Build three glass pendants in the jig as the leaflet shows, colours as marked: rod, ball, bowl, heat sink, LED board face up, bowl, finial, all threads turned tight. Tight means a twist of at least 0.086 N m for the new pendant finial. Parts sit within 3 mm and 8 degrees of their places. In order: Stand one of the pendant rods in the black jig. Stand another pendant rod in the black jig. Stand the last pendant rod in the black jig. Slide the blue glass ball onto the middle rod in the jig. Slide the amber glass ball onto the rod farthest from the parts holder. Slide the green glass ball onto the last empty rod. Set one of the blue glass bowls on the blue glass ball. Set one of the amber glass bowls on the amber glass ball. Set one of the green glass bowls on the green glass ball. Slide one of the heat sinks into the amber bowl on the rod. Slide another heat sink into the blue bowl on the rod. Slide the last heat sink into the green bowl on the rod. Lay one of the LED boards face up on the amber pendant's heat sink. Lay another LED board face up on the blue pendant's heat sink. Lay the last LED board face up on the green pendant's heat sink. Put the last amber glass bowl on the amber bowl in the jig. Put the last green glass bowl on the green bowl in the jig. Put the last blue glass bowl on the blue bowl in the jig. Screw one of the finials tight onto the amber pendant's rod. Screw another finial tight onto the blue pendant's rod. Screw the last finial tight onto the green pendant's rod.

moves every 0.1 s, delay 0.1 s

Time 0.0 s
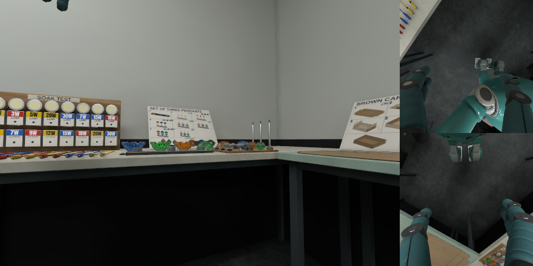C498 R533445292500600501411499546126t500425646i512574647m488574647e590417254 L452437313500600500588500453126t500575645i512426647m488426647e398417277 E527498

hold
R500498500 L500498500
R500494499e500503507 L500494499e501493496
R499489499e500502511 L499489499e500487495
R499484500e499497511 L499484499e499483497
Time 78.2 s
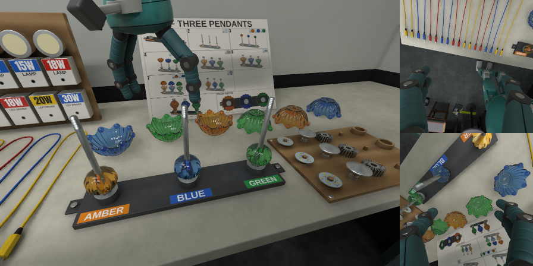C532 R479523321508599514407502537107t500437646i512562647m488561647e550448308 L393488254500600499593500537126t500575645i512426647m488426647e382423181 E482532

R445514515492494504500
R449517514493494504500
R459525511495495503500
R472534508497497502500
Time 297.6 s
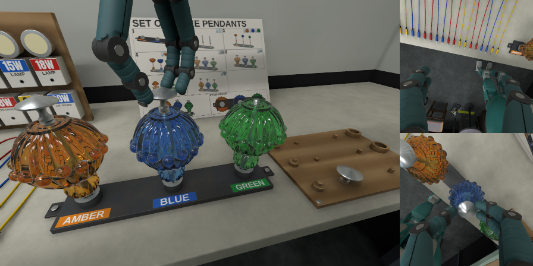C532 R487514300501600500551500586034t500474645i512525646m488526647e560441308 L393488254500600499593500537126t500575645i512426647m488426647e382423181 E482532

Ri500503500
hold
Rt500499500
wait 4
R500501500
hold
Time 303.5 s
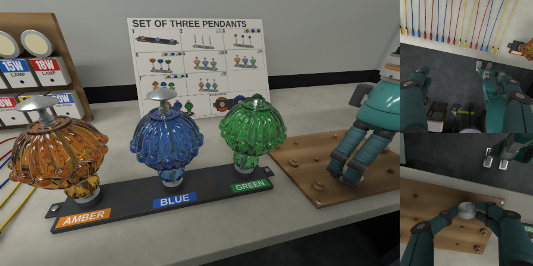C532 R564551302500600500411500454029t500476645i512522646m488523647e624455279 L393488254500600499593500537126t500575645i512426647m488426647e382423181 E482532

hold
R500498500
R500489500
R500477501501499500500
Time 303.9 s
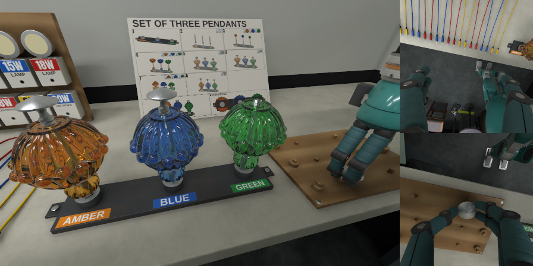C532 R563550302500600500411500454029t500476645i512522646m488523647e624455279 L393488254500600499593500537126t500575645i512426647m488426647e382423181 E482532

R498462501501498500500
R495451501500495500500
R486452502499484500500
R476459503499473500500
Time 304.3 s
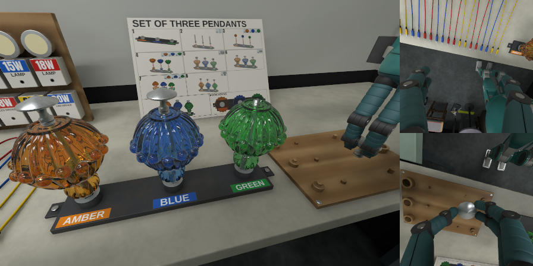C532 R562533303500600501415500448029t500476645i512522646m488523647e626449275 L393488254500600499593500537126t500575645i512426647m488426647e382423181 E482532

R470471504500466500500
R468480505500464500500e480497524
R468486504500464500500e477497525
R468488504500463500500
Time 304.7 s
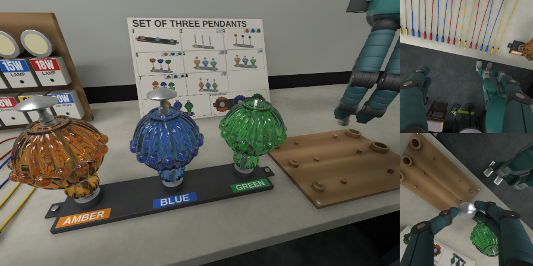C532 R549521304500600500450500413029t500476645i512522646m488523647e620446281 L393488254500600499593500537126t500575645i512426647m488426647e382423181 E482532

R468488504500463500500
R468488505500463500500
R468488504500463500500
R468489504500464501500
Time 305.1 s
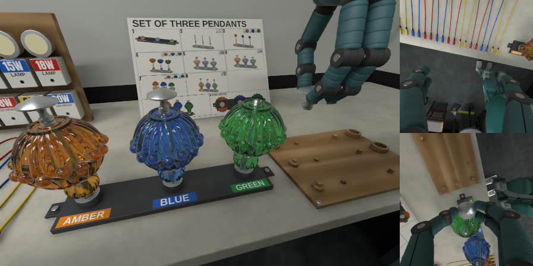C532 R535516306501600500504500400029t500476645i512522646m488523647e609446292 L393488254500600499593500537126t500575645i512426647m488426647e382423181 E482532

R468488504500464501500e472498517
R470489504500465500500e470498516
R476495503500472500500e477500512
R484502502500482500500
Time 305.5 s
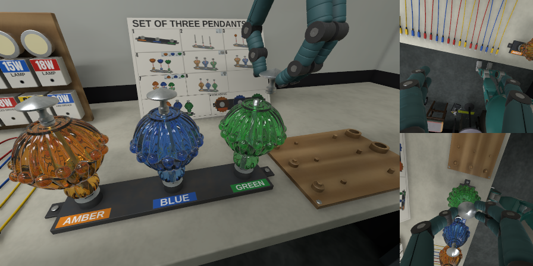C532 R522511308500600500553500415029t500476645i512522646m488523647e597446300 L393488254500600499593500537126t500575645i512426647m488426647e382423181 E482532

R493502501500491501500
hold
hold
hold
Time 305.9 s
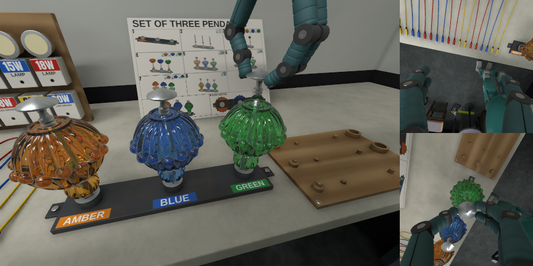C532 R519512308500600500563500422029t500476645i512522646m488523647e593447302 L393488254500600499593500537126t500575645i512426647m488426647e382423181 E482532

R500503500
R501506499
R501508499
R500507500
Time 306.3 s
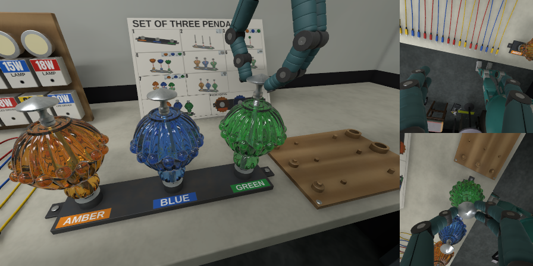C532 R519513308500600500562500422029t500476645i512522646m488523647e593448302 L393488254500600499593500537126t500575645i512426647m488426647e382423181 E482532

R500504500
hold
R500501500
R500501500500500499500
hold
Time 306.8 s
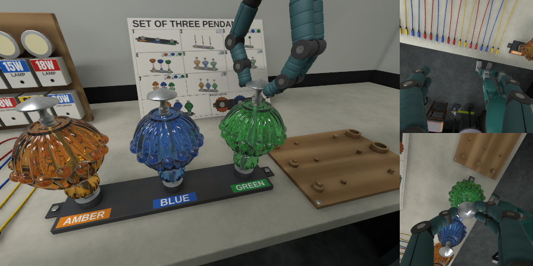C532 R519515308500600500562500422029t500476645i512522646m488523647e593449302 L393488254500600499593500537126t500575645i512426647m488426647e382423181 E482532

hold
R500501500500505500500
R500501500500511500500
R500501500500520500500
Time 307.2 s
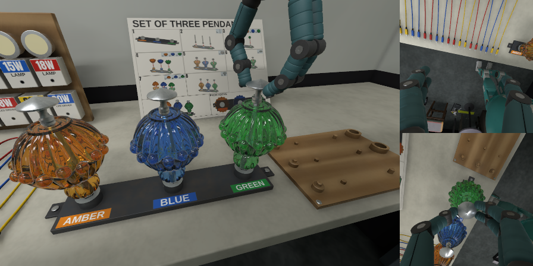C532 R519515308500600500560500420029t500476645i512522646m488523647e593449302 L393488254500600499593500537126t500575645i512426647m488426647e382423181 E482532

R501501500500530500500
R501501500500542500500e500495499
R501501500500552500500
R500501500500556500500
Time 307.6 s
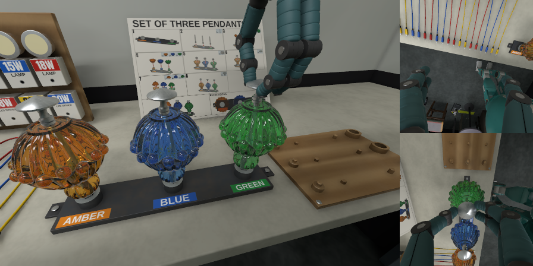C532 R519515308500600500522500402029t500476645i512522646m488523646e593448302 L393488254500600499593500537126t500575645i512426647m488426647e382423181 E482532

R500501499500557500500
R500501499500557499500e498494499
R500501499500557499500
R500501500500556500500
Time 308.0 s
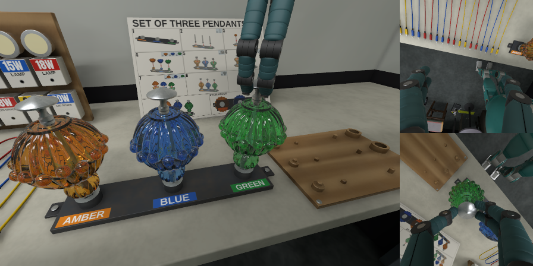C532 R520515308500600500443501418029t500476645i512522646m488523646e593446302 L393488254500600499593500537126t500575645i512426647m488426647e382423181 E482532

R500501500500557500500
R500501500500556500500e499494499
R500501499500556500500
R500501499501557500500
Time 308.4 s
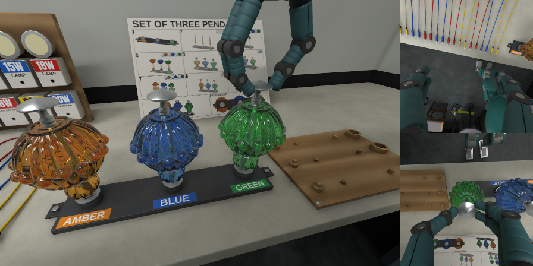C532 R519515308500600500401500487029t500476645i512522646m488523646e592444301 L393488254500600499593500537126t500575645i512426647m488426647e382423181 E482532

R500501500501556499500
R500501500500556499500e499493499
R500501500500556500500
R500501500500556500500
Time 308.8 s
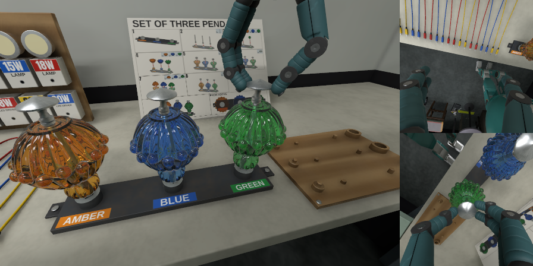C532 R519515307501600500424501565029t500476645i512522646m488523646e592442301 L393488254500600499593500537126t500575645i512426647m488426647e382423181 E482532

R500501500500556500500
R500501500501557500500e498494499
R500501500501557499500
R499501500500556500500
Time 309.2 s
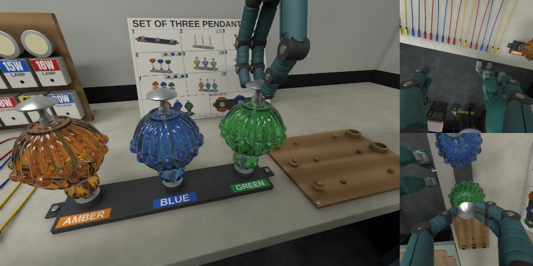C532 R519515308500600500497500600029t500476645i512522646m488523646e591440300 L393488254500600499593500537126t500575645i512426647m488426647e382423181 E482532

R500501501500556500500
R501501501500556500500e498494498
R500501501500555499500
R500501500500545499500
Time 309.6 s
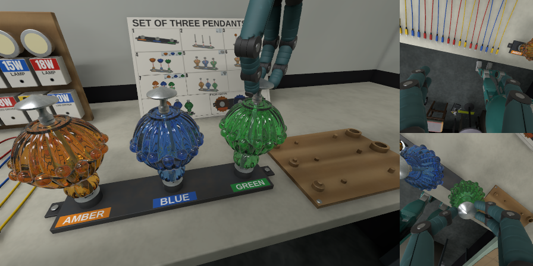C532 R519515308500600500572500570029t500476645i512522646m488523646e591438300 L393488254500600499593500537126t500575645i512426647m488426647e382423181 E482532

R500501500500533500500
R500501500501518500500
hold
Rt500510497m500493499
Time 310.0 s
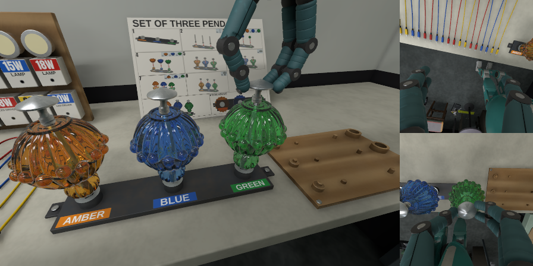C532 R519515308500600500596500526029t500476645i512522646m488523646e591437300 L393488254500600499593500537126t500575645i512426647m488426647e382423181 E482532

R501501500
Rt500507498i500496499m500495499
Rt500502499i500499499m500498499
Rt500499500i500501500m500500499
Rt500498500i500502500m500502500
R500501500500496500500t500497500i500503500m500503500
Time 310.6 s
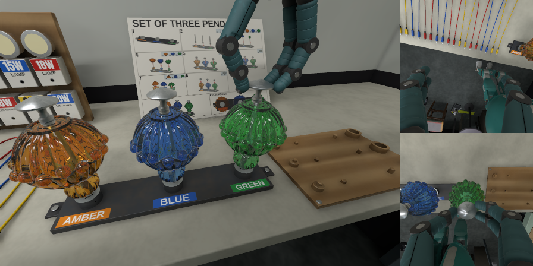C532 R519515308500600500597500526031t500475645i512523646m488524646e591437300 L393488254500600499593500537126t500575645i512426647m488426647e382423181 E482532

R500500500500487500500t500496500i500504500m500504500
R500500500499475500500t500495500i500505500m500505500e499500500
R500500500499460500500
R500499499500448500500m500502500
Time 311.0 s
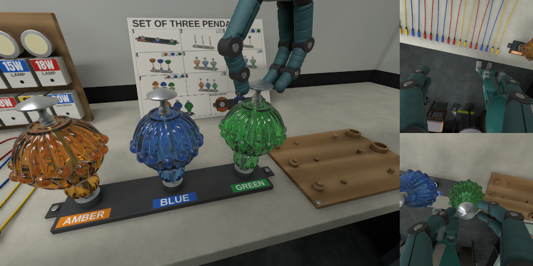C532 R519515308500600500586500550040t500471645i512528646m488528647e591438300 L393488254500600499593500537126t500575645i512426647m488426647e382423181 E482532

R500500499500443501500
R500500500500442501500e502502500
R500500500500442500500
R500499499499442500500
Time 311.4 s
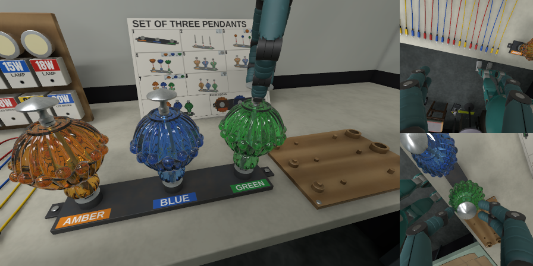C532 R519515307500600500520500598043t500469645i512529646m488529647e591440300 L393488254500600499593500537126t500575645i512426647m488426647e382423181 E482532

R501500500499442500500
R501500500500443500500
R501500500500443500500e501504501
R500500500499442501500
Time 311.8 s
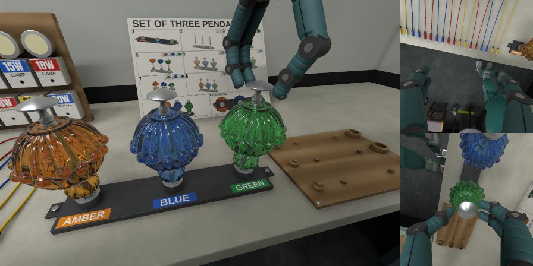C532 R519515307501600500439500579043t500469645i512529646m488529647e592442301 L393488254500600499593500537126t500575645i512426647m488426647e382423181 E482532

R500500501499442500500e501504501
R500500501500441500500
R500500501500442500500e501504501
R501501501499442500500
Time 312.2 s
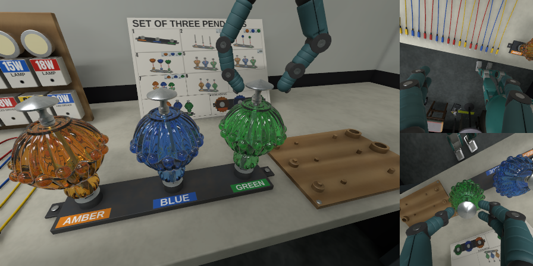C532 R520515308501600500400501506043t500469645i512529646m488529647e592444301 L393488254500600499593500537126t500575645i512426647m488426647e382423181 E482532

R500500501499442501500e501502500
R500500501500442501500
R499500501500442500500
R499501500500442500500
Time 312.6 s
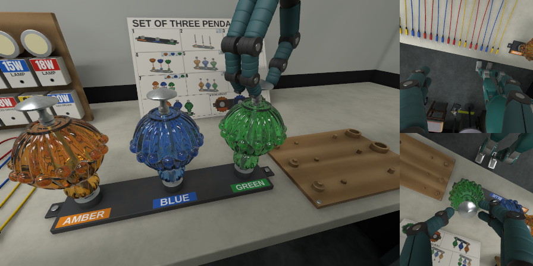C532 R520515308500600500430500428043t500469645i512529646m488529647e593445301 L393488254500600499593500537126t500575645i512426647m488426647e382423181 E482532

R499500500500442500500e500503501
R500500500500442500500
R499500500499442500500
R499500500499442500500e500503501
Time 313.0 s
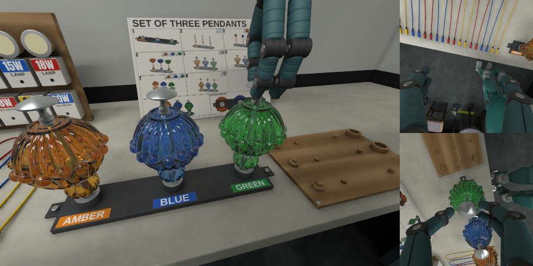C532 R519515308501600500509500400043t500469645i512529646m488529647e593447302 L393488254500600499593500537126t500575645i512426647m488426647e382423181 E482532

R499500500500442501500
R499500500500444501500
R500500500500454500500
R500500500500468500500e499500500
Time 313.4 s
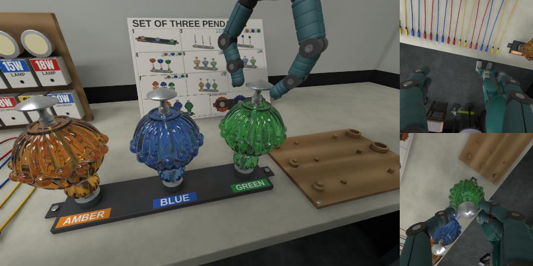C532 R519515308500600500579500439043t500469645i512529646m488529647e593449302 L393488254500600499593500537126t500575645i512426647m488426647e382423181 E482532

R500500500500482500500
hold
hold
hold
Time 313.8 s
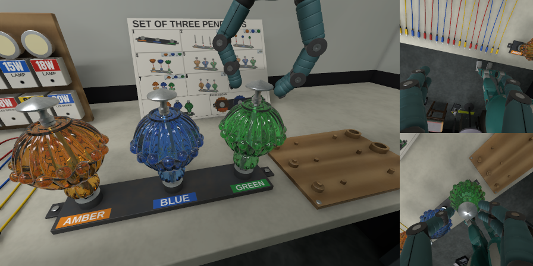C532 R519515308500600500591500458043t500469645i512529646m488529647e593450302 L393488254500600499593500537126t500575645i512426647m488426647e382423181 E482532

Rt500504500i500496500m500496500
R500500499500501500500t500512500i500489500m500488500
Ri500489500m500488500
R500500500500503500500i500493500m500493500
R500500500500513500500t500502499i500500499m500499499
R500501500500525500500t500506497i500497498m500496497
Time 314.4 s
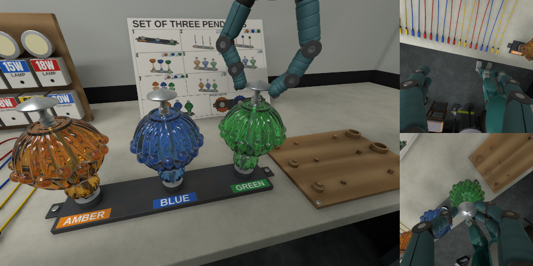C532 R519515308500600500590500456029t500476646i512522647m488522648e593450302 L393488254500600499593500537126t500575645i512426647m488426647e382423181 E482532

R501501501500539500500t500509496i500495498m500493497
R501500501500551500500e500495499
R501500500500557499500t500509497i500493498m500492498
R501500500500558499500
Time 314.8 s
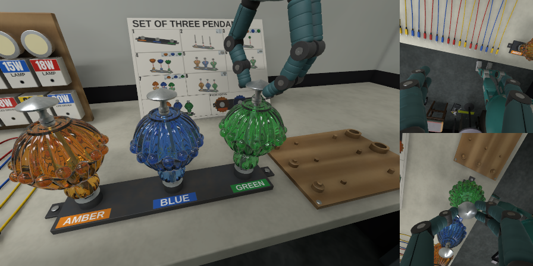C532 R519515308500600500554500416029t500477645i512523646m488523646e593449302 L393488254500600499593500537126t500575645i512426647m488426647e382423181 E482532

R501499500500558500500e500495498
R501499500500559500500
R500500499500559499500
R500500499500558499500e499494499
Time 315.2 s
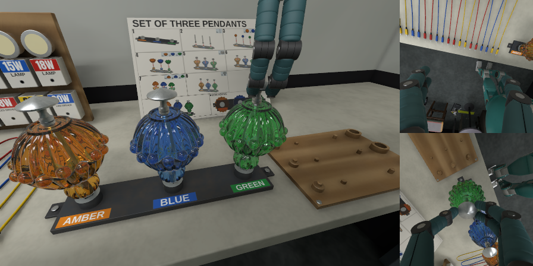C532 R520515308500600500471500404029t500477645i512523646m488523646e593447302 L393488254500600499593500537126t500575645i512426647m488426647e382423181 E482532

R500499500501558500500
R501500500501558500500
R500500499500559500500
R500500499500559499500e498495500
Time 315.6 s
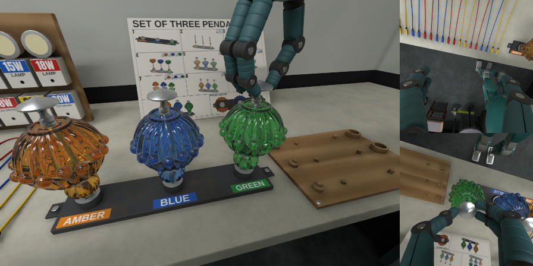C532 R520515308500600500409500459028t500477645i512523646m488523646e593445301 L393488254500600499593500537126t500575645i512426647m488426647e382423181 E482532

R500500499500559499500
R499500499500558500500e498494499
R500500499500558500500
R500500499500558499500
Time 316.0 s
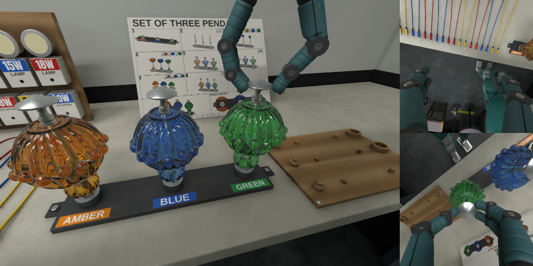C532 R519515307500600500410500543028t500477645i512523646m488523646e593443301 L393488254500600499593500537126t500575645i512426647m488426647e382423181 E482532

R499500500500558499500e498493499
R499500500501558500500
R499500500501558500500
R499500500500558500500
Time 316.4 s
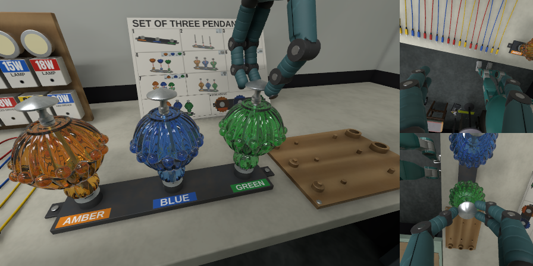C532 R519515307500600500474500596028t500477645i512523646m488523646e592441300 L393488254500600499593500537126t500575645i512426647m488426647e382423181 E482532

R499500500500558500500e497494499
R500500500500558499500
R500500501500558499500
R500500501500557500500
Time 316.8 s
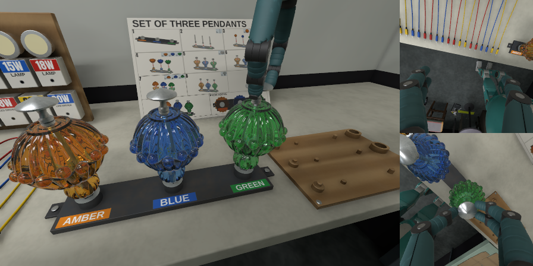C532 R519515307500600500556500583028t500477645i512523646m488523646e591439300 L393488254500600499593500537126t500575645i512426647m488426647e382423181 E482532

R500500501500546500500e500493498
R500500501500533500500
R500500500500518500500
R500500500500506500500
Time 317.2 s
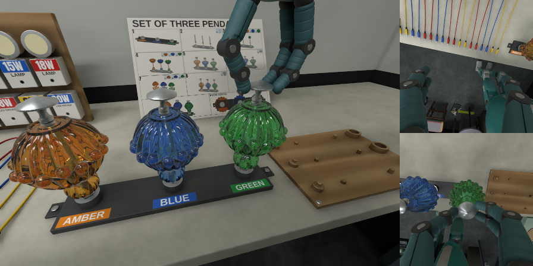C532 R519515308500600500596500529028t500477645i512523646m488523646e590437300 L393488254500600499593500537126t500575645i512426647m488426647e382423181 E482532

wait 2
Rt500504499i500496499m500496499
Rt500500501i500499500m500499500
R500500500500499500500t500499500i500502500m500502500
R500500500500497500500t500498500i500503500m500503500
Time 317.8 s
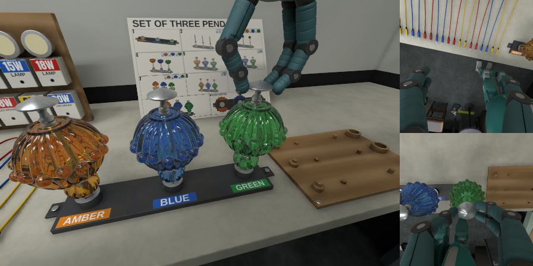C532 R519515308500600500597500524030t500476645i512523646m488523646e590437300 L393488254500600499593500537126t500575645i512426647m488426647e382423181 E482532

R500500500500487500500t500497499i500504500m500504500
R500500500500475500500t500495500i500505500m500505500
R500500499500461500500
R501500499500449500500
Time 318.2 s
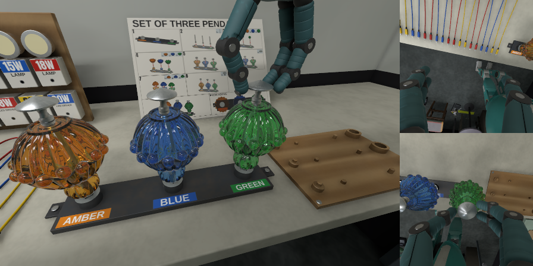C532 R519515308500600500591500542037t500473645i512527646m488527647e590437300 L393488254500600499593500537126t500575645i512426647m488426647e382423181 E482532

R500500499500443501500t500498500e502503500
R501500500499442500500
R501499500500441500500
R500500499500442500500
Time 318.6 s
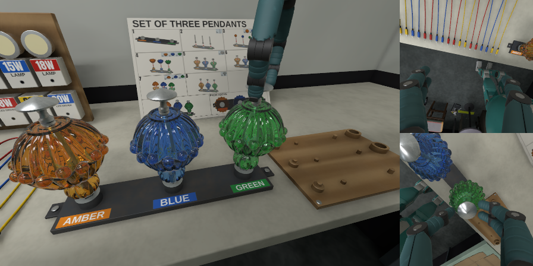C532 R519515307500600500532500595042t500470645i512529646m488529647e591439300 L393488254500600499593500537126t500575645i512426647m488426647e382423181 E482532

R501500500499442501500e502503500
R501500500499442500500
R501500500500442500500
R500501500500441500500
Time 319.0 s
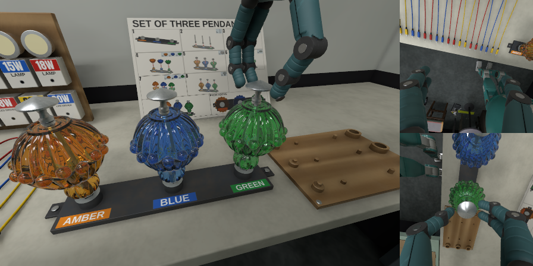C532 R519515307500600500450500587043t500469645i512529646m488529647e592441300 L393488254500600499593500537126t500575645i512426647m488426647e382423181 E482532

R500500501500442501500e500505501
R500500501499442501500
R500500501499443500500
R500500501500443500500e501501500
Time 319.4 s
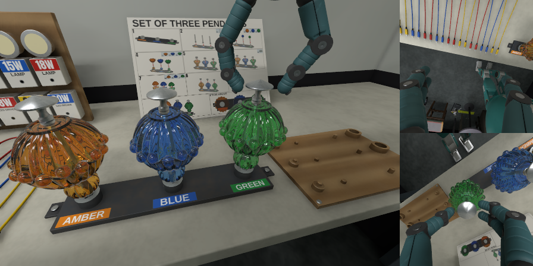C532 R520515308500600500402500517043t500469645i512529646m488529647e593444301 L393488254500600499593500537126t500575645i512426647m488426647e382423181 E482532

R500500501500442500500
R500500501500442500500
R500501500499442500500
R499500500500442501500e501503501
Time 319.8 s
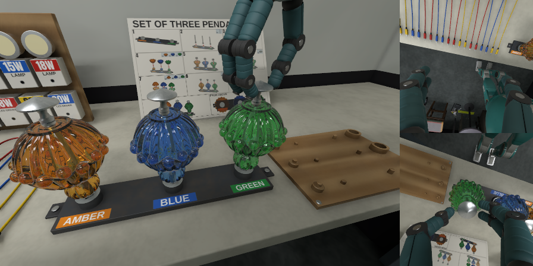C532 R520515308501600500422500437043t500469645i512529646m488529647e593446301 L393488254500600499593500537126t500575645i512426647m488426647e382423181 E482532

R499500500500442501500
R499499501500441500500
R499499501500441500500e500504501
R499501500500442500500
